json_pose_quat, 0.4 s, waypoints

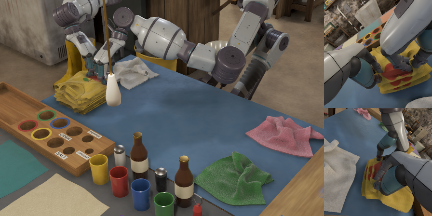R 878 -15 877, 0 2 -100, 5 100 2, 0, tips 24 51 151, 30 71 155, 6 67 153. L 866 93 881, 1 1 -100, -95 -30 -2, 0, tips 20 -48 152, 31 -67 154, 6 -69 153. Base. Camera 1669 1528 1805, -50 -67 -55, -79 61 -3
{"right": {"position": [0.878, -0.015, 0.877], "rotation": [0.001, -0.027, -1.000, -0.009], "gripper": 0.000, "thumb": [0.024, 0.051, 0.151], "index": [0.030, 0.071, 0.155], "middle": [0.006, 0.067, 0.153]}, "left": {"position": [0.866, 0.093, 0.881], "rotation": [0.008, -0.806, 0.592, -0.002], "gripper": 0.000, "thumb": [0.020, -0.048, 0.152], "index": [0.031, -0.067, 0.154], "middle": [0.006, -0.069, 0.153]}, "base": [0.000, 0.000, 0.000]}

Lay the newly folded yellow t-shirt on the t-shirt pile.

{"right": {"position": [0.868, -0.020, 0.876], "rotation": [0.003, -0.034, -0.999, -0.010], "thumb": [0.024, 0.072, 0.142], "index": [0.029, 0.053, 0.147], "middle": [0.006, 0.061, 0.151]}, "left": {"position": [0.857, 0.089, 0.880], "rotation": [0.007, -0.805, 0.594, -0.002], "thumb": [0.025, -0.070, 0.143], "index": [0.029, -0.052, 0.147], "middle": [0.006, -0.063, 0.150]}}
